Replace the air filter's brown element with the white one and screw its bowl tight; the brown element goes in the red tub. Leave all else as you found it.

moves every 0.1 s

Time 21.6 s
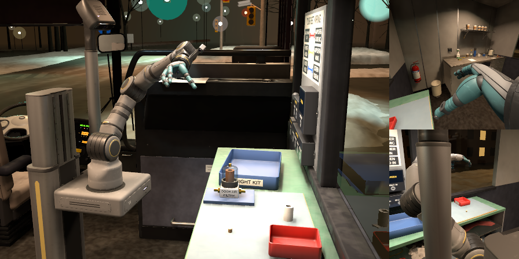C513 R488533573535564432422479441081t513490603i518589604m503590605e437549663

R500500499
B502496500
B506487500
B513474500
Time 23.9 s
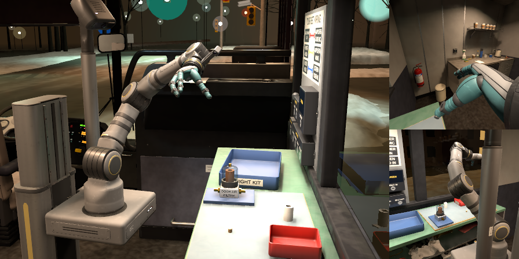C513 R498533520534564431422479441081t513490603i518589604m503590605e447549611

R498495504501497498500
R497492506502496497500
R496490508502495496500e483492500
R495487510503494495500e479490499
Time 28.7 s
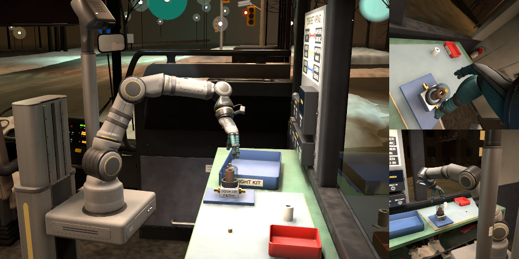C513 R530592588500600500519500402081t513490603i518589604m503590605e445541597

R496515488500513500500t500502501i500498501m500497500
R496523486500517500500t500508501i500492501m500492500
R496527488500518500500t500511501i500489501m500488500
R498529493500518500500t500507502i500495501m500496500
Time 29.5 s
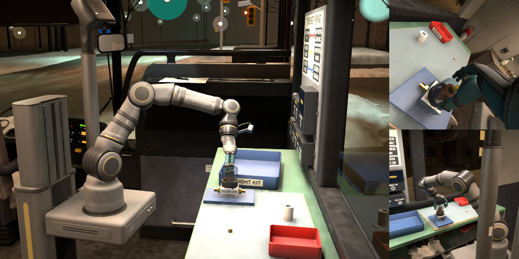C513 R528607583500600500486500401064t513501605i518577606m503578605e453547601

R500508499t500509500i500490500m500488500
Rt500502500i500501500m500500499
Rt501511500i500497500m500500499
Rt501522498i500490499m500497499
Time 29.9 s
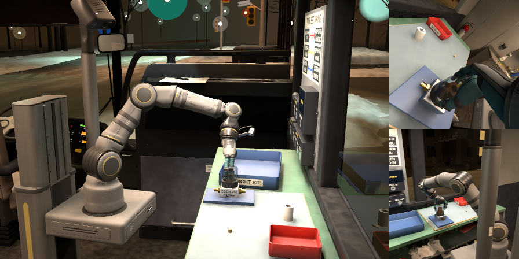C513 R528610584500600500481500402051t513506605i518569606m503569605e454548602

Rt502527496i499486498m500494499
R500500498500501500500
Rt502529494i499482496m500489498
hold
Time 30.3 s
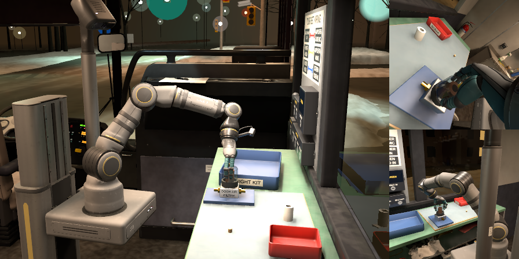C513 R528610584500600500480500402047t512508605i518567605m503568605e454548602

hold
R499499498500494500500t503529494i499484497m501491499
R499499499500486500500
R499499499500470500500
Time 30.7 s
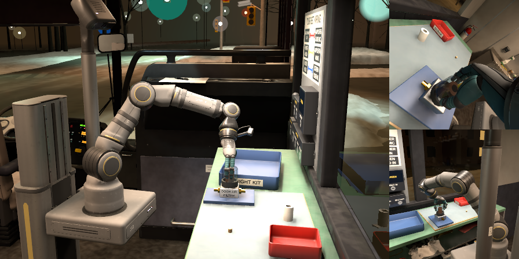C513 R528610584500600500486500401047t514508605i518567605m503567605e453547602

R500499499500455500500
R500499499500441500500
R501499499500433500500t494529494
R500500499500429500500
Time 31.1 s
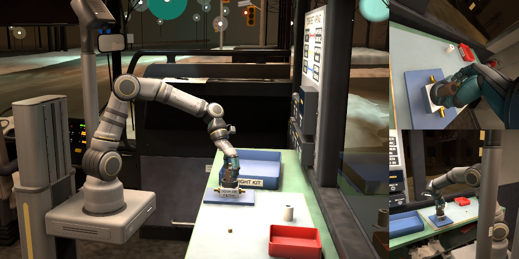C513 R528610584500600500552500415046t517508605i517567605m503566605e441538593

R500500500500429500500
R498500499500436500500
R498500499500444500500t496529494i500483497m501491498
R498500498500451500500
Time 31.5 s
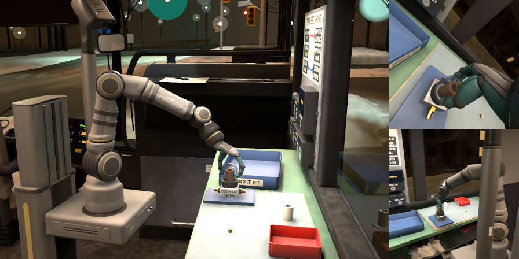C513 R528610584499600500596501472046t514509605i519568605m504568605e431534579

R498500497500455500500
R499500496500458500500
R499500496501460500500
R499500496501458500500
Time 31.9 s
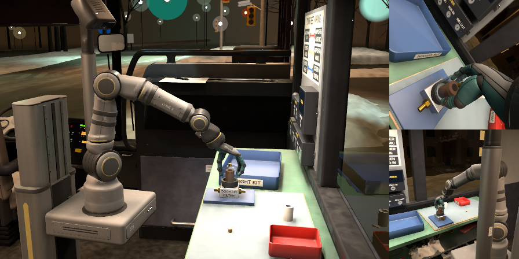C513 R528610584499600499599501515046t513510604i519569605m504569605e430534577

R499500496501453500500
R500500496501447500500t499526494m500488497
R500500496501440500500e546514519
R501499497501434500500
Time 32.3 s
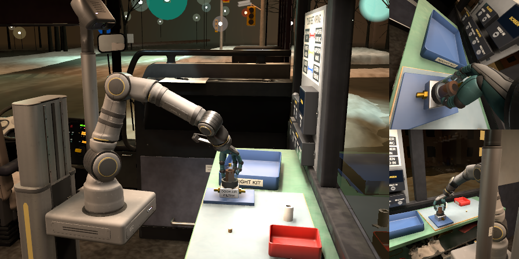C513 R528610584499600499574501567046t513510604i519569605m504570605e439536581

R501499497501433500500
R501500496501436500500t499522496i498483497m500489498
R501500496502449500500t500509499i499493499m500495499
R501500497501464501500t499500500i500501500m500501500
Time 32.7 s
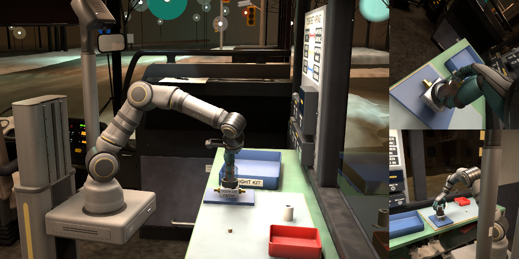C513 R528610584501600500504500600048t513510604i519570605m503570605e457544583

R501500497501485501500t500499500m500501500
R500500498500502500500t499498500i500501500m500501500
R500500499500523500500t499498500i500501500m500502500
R500499499500541500500t500495500i500503500m500504500e469481504
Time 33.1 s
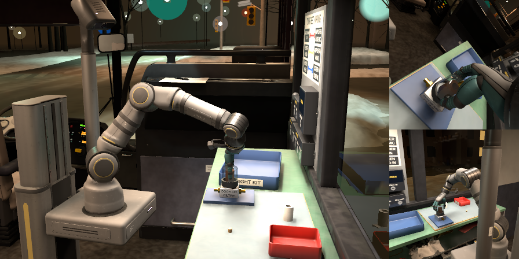C513 R528610584500600499510500600053t513508604i519573605m503573605e458545583

R500499499500556500500t500494500i499505500m500506500
R500499500500565500500t500496500m500504500
R499499500501566500500i499500500m500500501
R499499499500563500500m500498500
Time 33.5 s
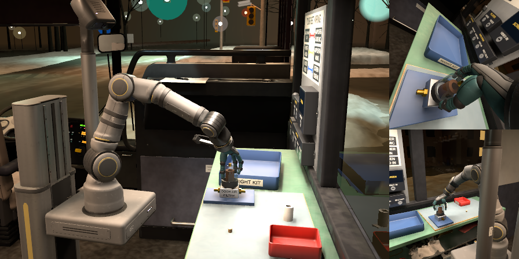C513 R528610584499600500574501567061t512503605i518577605m503577605e442537582

R500499499500557500500
R501499500500550499500t500501500i500499500
R502499500500544498500
R502498501500540498500
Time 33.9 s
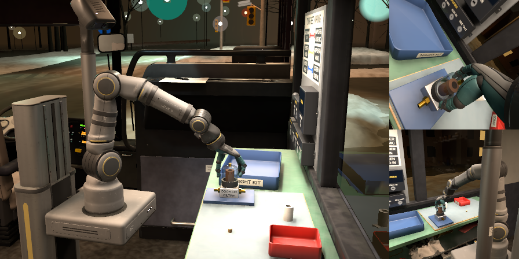C513 R527610583499600500599501515059t512503604i518575605m503575605e430534577

R502498501500541499500
R502499500500543500500
R502499499499546500500
R503499498499552499500
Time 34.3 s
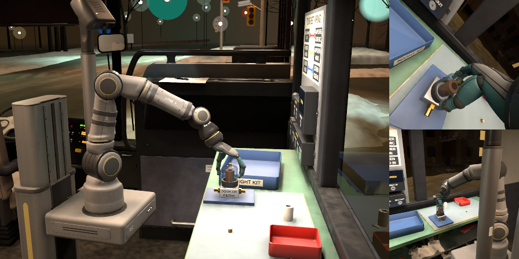C513 R528610584499600501594502466059t512504604i518575605m503575605e430534578

R503498498499560499500
R502499498499567499500e531513546
R501499498499571500500
R500499499499570500500
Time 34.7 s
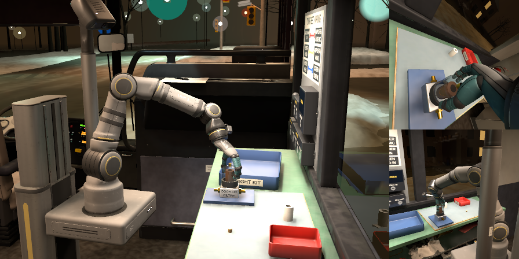C513 R528610583500600501544501410059t512503604i518575605m503575605e439537591

R500500500499566500500i500499500m500499500
R500501500499554500500i500493500m500494500
R500501500500539501500i500488500m500488500
R500501499500519501500t501506500i500497500m500499500
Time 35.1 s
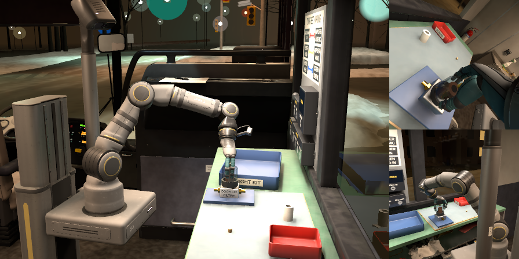C513 R528610584500600500489500401053t512504604i518569605m503570605e452547602

R499500499500501501500t501517499i499494500m500498500
R499500499500480500500t502526497i499488499m500496499
R499499499500462500500t502529495i499484498m500493499
R499499498501446500500i500484497
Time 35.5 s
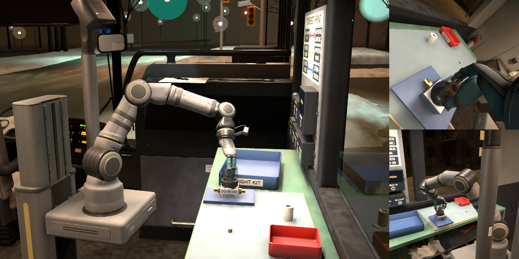C513 R528610584500600500509500400047t514508605i517568606m503568605e449545601

R499499498501436500500t500530493i500482496m501491498
R499499498500430500500
R499500498500428500500
R498500498500432500500
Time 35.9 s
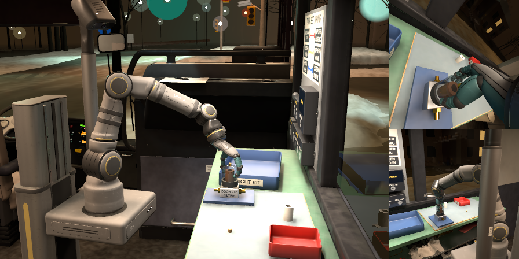C513 R528610584500600500577501437046t515508605i519567605m504568605e436536586

R498500498500441500500
R498500498500448500500
R499500498500453500500t498528494
R499500497500456500500
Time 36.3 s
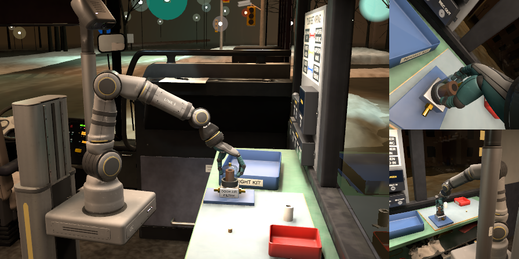C513 R528610584499600500600501492046t514510604i519569605m504569605e430534577

R499500496500458499500
R499500496500459499500
R499500496501455500500
R500499496501449500500
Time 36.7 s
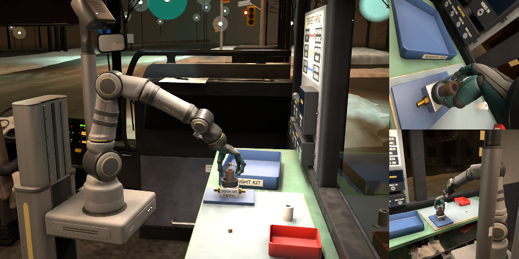C513 R528610584499600499594501534046t514510604i519569605m504570605e432534578

R500499496501442499500e542511521
R501499497501435499500
R501499497501433499500
R501500496501434499500
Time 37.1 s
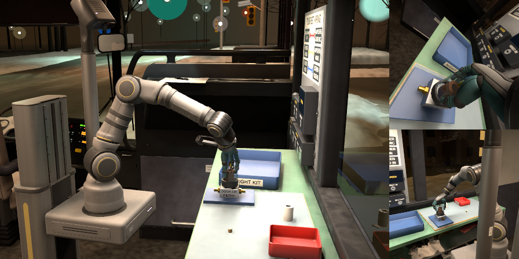C513 R528610584499600499549501587046t514510604i519569605m504570605e447539584

R501500496501443500500t499515498i499488499m500494499
R501500497501458500500t500501500i500499500m500499500
R500500497501474500500t500499500i500501500m500501500
R500500497500487500500t500499500i500501500m500501500
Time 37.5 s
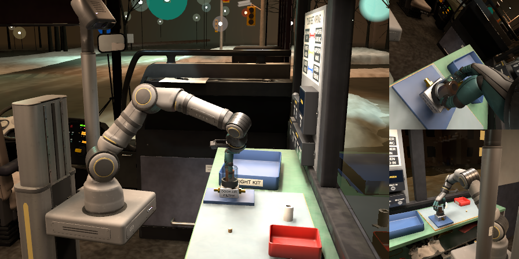C513 R528610584500600500495500600050t514509605i519572605m504572605e460546584

Rt499498500i500501500m500502500
Rt499497500i500502500m500502500
Rt499493500i500505500m500506500
Rt499495500i499505500m500506500
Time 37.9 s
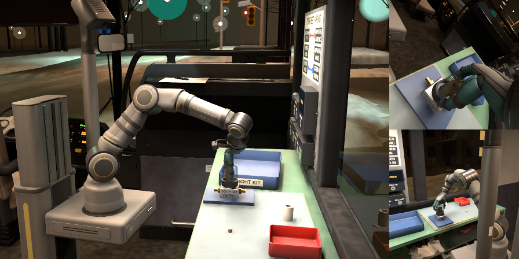C513 R528610583500600500492500600059t513504605i519576605m504576605e461547583

Ri499503500m500503500
R500499500500505500500t499500500i499499500m500499500
R500499500500512500500i500498500m500497500
R500499500500528500500t500501500i500498500
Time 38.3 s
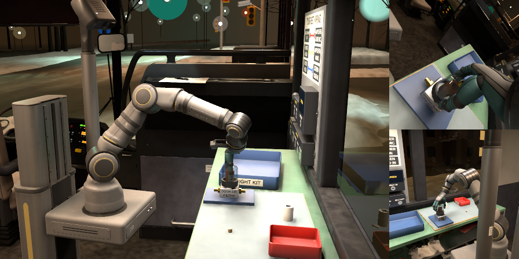C513 R528610583500600500500500600060t512503605i518576605m504576605e460546584

R500499500500543499500e465479503
R499499500500557499500
R499499500500565499500
R499499500500565500500
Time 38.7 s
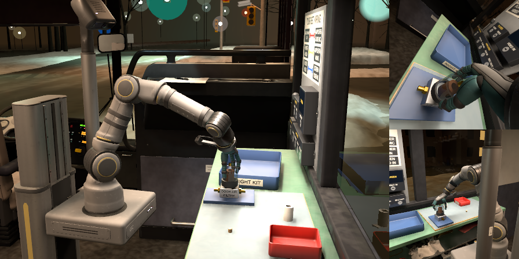C513 R528610584500600499561501579059t513503605i518575605m504575605e446538584

R499500499500562500500
R500500499500556500500
R501499500500550499500
R502498500500544498500
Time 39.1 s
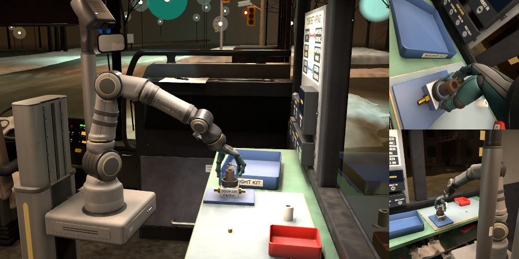C513 R527610583498600500595502532059t513503605i518576605m504575605e432534578

R502498501500541498500
R502499501500541499500
R502499500500543499500
R503499499499546499500
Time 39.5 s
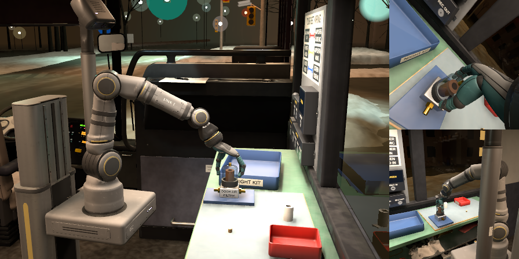C513 R527610584499600501599501485059t513503605i518575605m504575605e429534577

R503499498499553499500
R502499498499561499500e523508538
R502499498499568499500
R501498498499571499500
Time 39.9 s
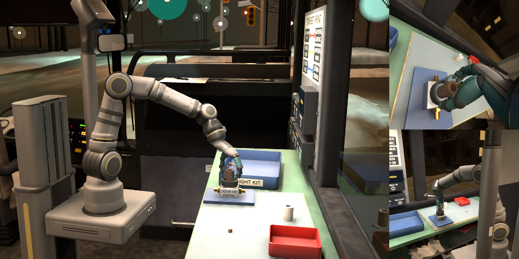C513 R528610584500600500560500420059t513503605i518575605m504575605e436536587

R500499499499569500500
R500500499500565500500i500498500m500499500
R500501500500552501500t500506500i500493500m500493500
R500501500500537501500t500512500i500489500m500488500
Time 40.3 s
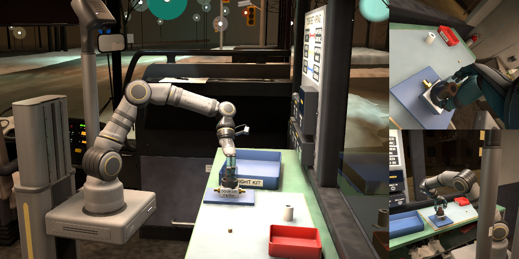C513 R528610584500600500493500400053t512506605i518571605m504571605e449545602

R499501499500517501500t500504500i500497500m500499500
R499500498500500500500t501509500i500497500m500501500
R500500498501479500500t502516498i499492499m500499499
R500500499501460500500t502519498i499490499m500496499
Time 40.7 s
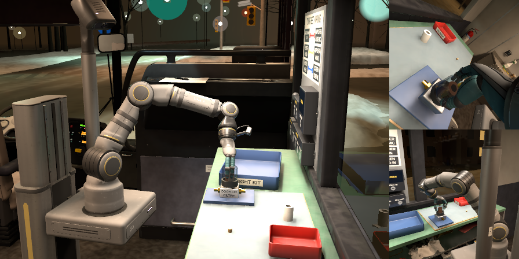C513 R528610584500600500496500400048t513508605i518569605m504570605e451547603

R500500498500445500500t501521497i500487499m500493499
R499499498500435500500
R499500499500430500500t500521497
R499500499500428500500i499488498
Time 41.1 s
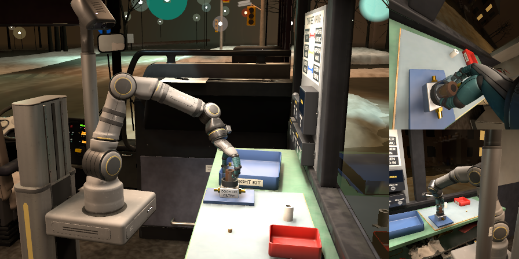C513 R528610584500600500556500417047t514508605i518568606m503568605e438537591

R499500499500433500500
R498500499500441500500
R498500499500448500500
R498500498500453500500t498520497i500486498
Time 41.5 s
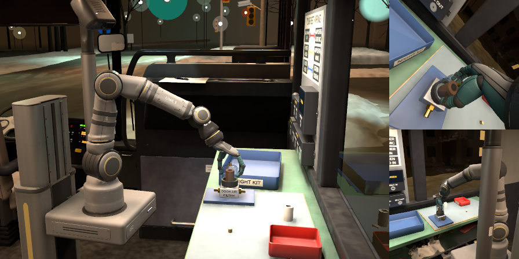C513 R528610584499600500597501474047t514510605i518569605m503569605e430534578

R499500498500456500500
R499500497500459500500
R499500497501459500500
R499500497501455500500
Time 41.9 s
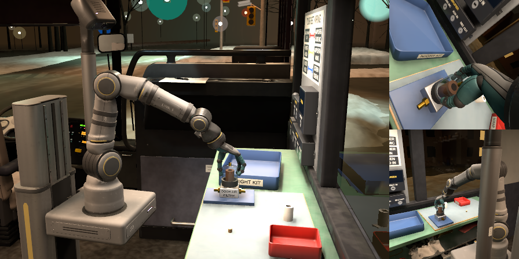C513 R528610584498600499596502529047t513511605i519570605m503570605e431534577

R500500498501449499500
R500500498501443499500t498517497i499484498m501492499e541511523
R500500497501437499500
R500500497501433499500
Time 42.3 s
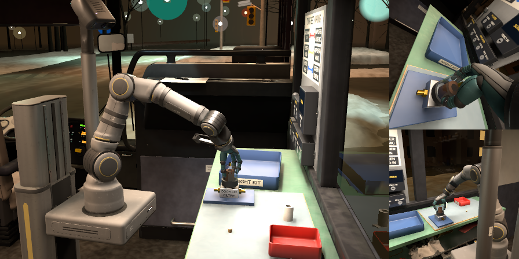C513 R528610584499600499558501581047t512510604i519570605m504570605e442537583

R500500497501434499500
R500500497501443500500t500510499i499492499m500495499
R500500497501458500500t500501500i500499500m500499500
R500500497501476500500t500499500i500501500m500501500
